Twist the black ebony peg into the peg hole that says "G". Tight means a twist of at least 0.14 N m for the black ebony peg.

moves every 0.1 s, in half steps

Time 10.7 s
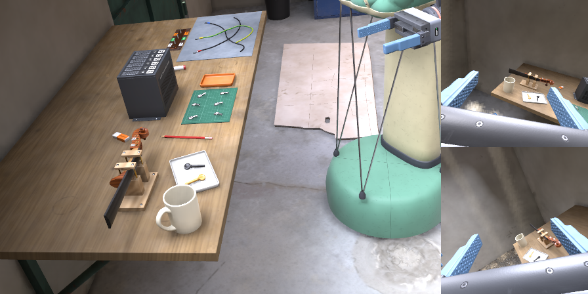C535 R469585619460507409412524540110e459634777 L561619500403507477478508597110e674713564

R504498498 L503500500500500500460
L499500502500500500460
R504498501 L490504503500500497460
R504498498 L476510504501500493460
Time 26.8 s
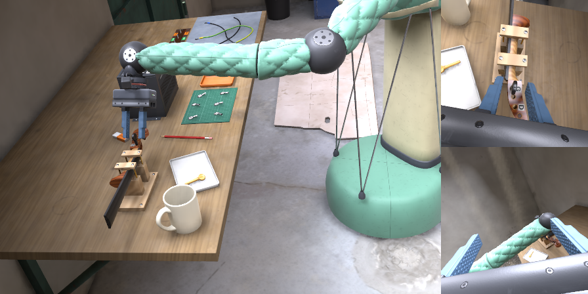C535 R469585620460507409412525540110e458634777 L409680531485582445404501527036e544642545

hold
hold
L504498498500500500492
hold
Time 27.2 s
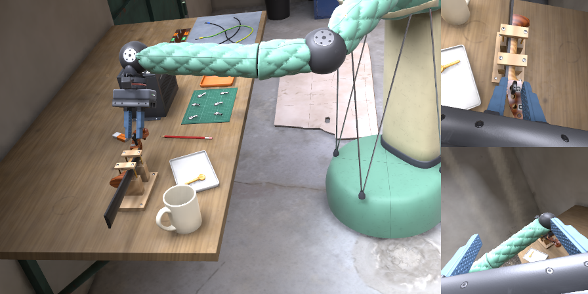C535 R469585620460507409412525540110e458634777 L409680531484582445404500527023e544642545

L503498500500500500492
hold
L504498501500500500494
hold
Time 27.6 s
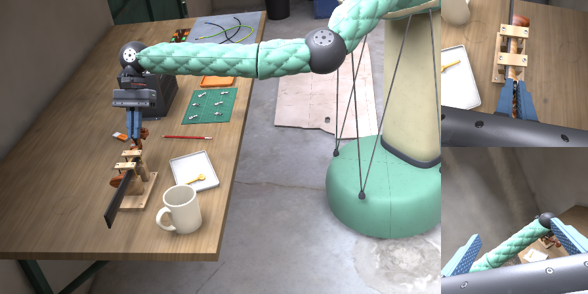C535 R469585620460507409412525540110e458634777 L409680531485582445404500527007e544642545

L503498500500500500497
hold
hold
L504498498500502500500
L503498500500508500497e494488501
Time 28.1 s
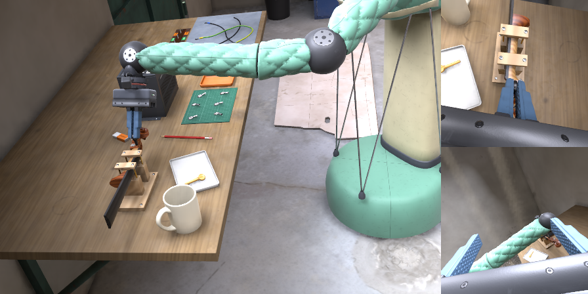C535 R469585620460507409412525540110e458634777 L409680531484582445404500528006e544642545

L501498498499518502500e504478485
L501498498500528500500
L501498498500534500500
L503498500500536500500
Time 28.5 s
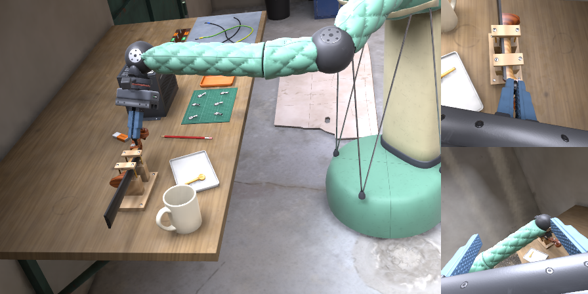C535 R469585620460507409412525540110e458634777 L409680531475582449411500545005e549640538

L503498500500538500500
L503498500500538500500
L503498500500538500500
L502498501498538499500
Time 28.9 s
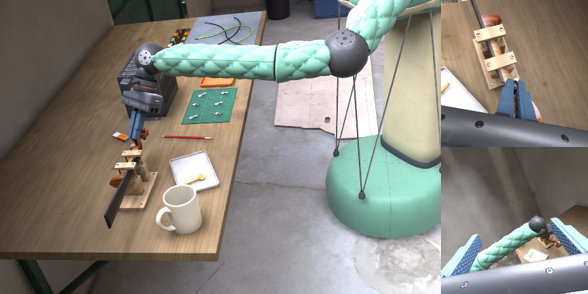C535 R469585620460507409412525540110e458634777 L409680531461582458426499567005e556640532

L502498501497540500500
L502498501500540500500
L503498500500538500500
L503498500500538500500
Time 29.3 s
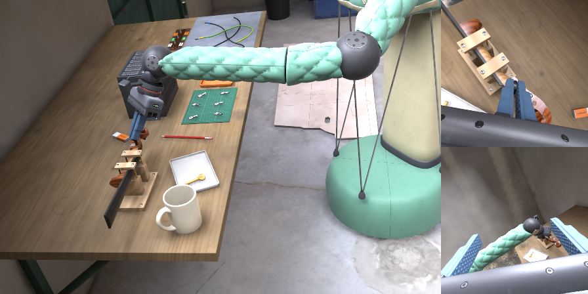C535 R469585620460507409412525540110e458634777 L409680531451582471448500586005e561640528

L502498501500538500500e507492491
L502498501499538502500
L502498501497538500500
L502498501498538499500
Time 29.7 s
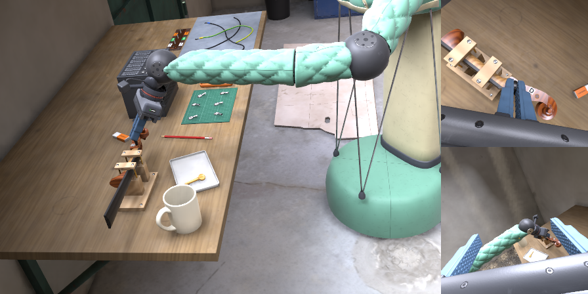C535 R469585620460507409412525540110e458634777 L409680531445582485474500597005e565639524

L503498500500538500500
L503498500500538500500
L503498500500538500500
L503498502499538502500
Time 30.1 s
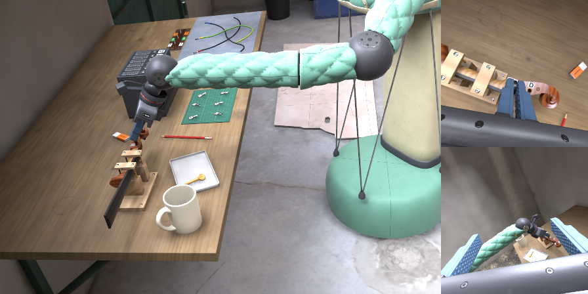C535 R469585620460507409412525540110e458634777 L409680532443582501502499600005e567639523

L503498502499538502500
L503498502500538500500
L503498502500538500500
L503498502499538502500
